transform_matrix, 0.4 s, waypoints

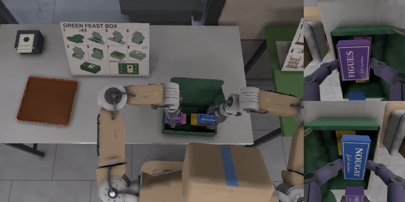R 365 -79 140, 1 27 -96, -100 5 1, 39, tips 0 -28 146, 0 28 146. L 365 80 138, -1 -14 -99, 100 -1 -1, 49, tips 0 33 146, 0 -33 146. Base. Camera 16 169 1297, 34 1 -94, 5 -100 1
right matrix: -0.047 -0.999 0.005 0.365 -0.961 0.047 0.274 -0.079 -0.274 0.008 -0.962 0.140; gripper: 0.039; thumb: 0.000 -0.028 0.146; index: 0.000 0.028 0.146
left matrix: 0.006 1.000 -0.010 0.365 0.991 -0.007 -0.136 0.080 -0.136 -0.009 -0.991 0.138; gripper: 0.049; thumb: 0.000 0.033 0.146; index: 0.000 -0.033 0.146
base: 0.000 0.000 0.000

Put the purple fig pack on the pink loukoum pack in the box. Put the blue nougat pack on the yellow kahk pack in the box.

right matrix: -0.070 -0.997 0.020 0.387 -0.959 0.073 0.274 -0.058 -0.275 0.001 -0.961 0.084; gripper: 0.024; thumb: 0.000 -0.018 0.143; index: 0.000 0.014 0.142
left matrix: 0.006 1.000 -0.003 0.388 0.991 -0.007 -0.137 0.056 -0.137 -0.002 -0.991 0.083; gripper: 0.035; thumb: 0.000 0.023 0.144; index: 0.000 -0.018 0.144
